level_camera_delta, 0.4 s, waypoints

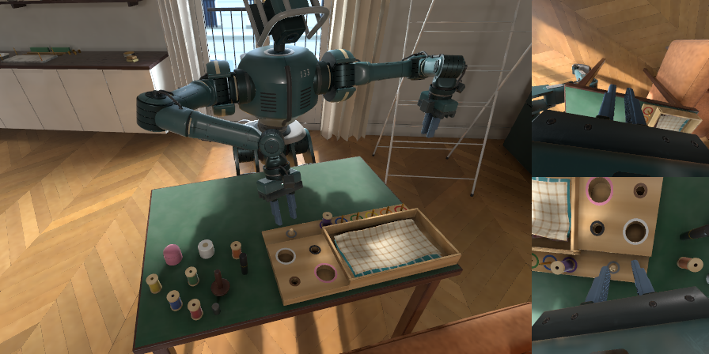R 38 572 571, 16 95 -28, -85 -1 -52, 36. L 516 482 857, 1 100 -1, 23 -1 -97, 16. Base. Camera 666, -2 61 80, 100 3 0

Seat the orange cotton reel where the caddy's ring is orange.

R364513452491539495500 L500500500 B500500500
